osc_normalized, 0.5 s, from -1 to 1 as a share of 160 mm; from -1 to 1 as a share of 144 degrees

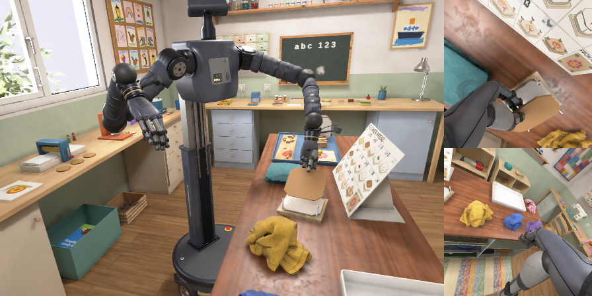R 344 -504 370, 0 0 -100, 100 0 0, 96, tips 15 -12 123, 21 106 124, 4 106 125, -13 107 122, -28 104 102. L 555 69 131, 28 -84 -46, 14 -44 89, 0, tips 14 -40 124, 23 -54 125, 6 -54 125, -10 -43 56, -22 -42 51. Base. Camera 1081 -910 629, -69 64 -34, 69 72 -5

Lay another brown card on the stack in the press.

[0.000, 0.000, 0.000, 0.000, 0.000, 0.000, -1.00, 0.000, 0.000, 0.000, 0.000, 0.000, 0.000, 0.000, 0.000, 0.000, 0.000, 0.000, 0.000, 0.000, 0.000, 0.000, 0.006, -0.030, -0.034, 0.000, 0.000, 0.000, 0.99, 0.000, 0.000, 0.000, 0.000, 0.000, 0.000, 0.000, 0.000, 0.000, 0.000, 0.000, 0.000, 0.000, 0.000, 0.000, 0.000, 0.000, 0.000]
